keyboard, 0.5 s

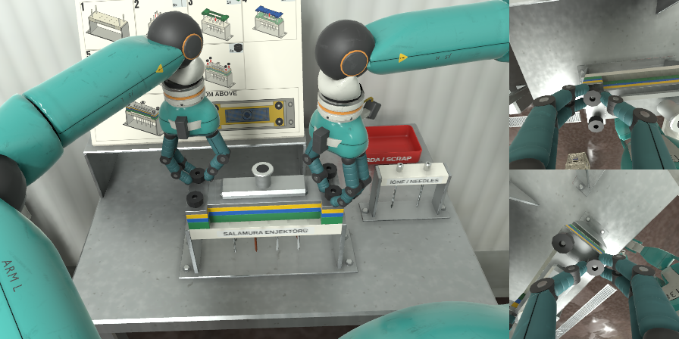R 96 504 512, 0 100 -1, 69 -1 -73, 15, tips 0 -17 145, 12 15 146, -12 15 146. L -118 504 564, 0 100 0, 99 0 -15, 15, tips 0 16 145, 12 -15 146, -12 -17 146. Base. Camera 692, -3 66 75, 100 5 0

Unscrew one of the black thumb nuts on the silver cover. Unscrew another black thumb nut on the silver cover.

R> s1 q64 j1 x15 L> a1 w1 q64 x15
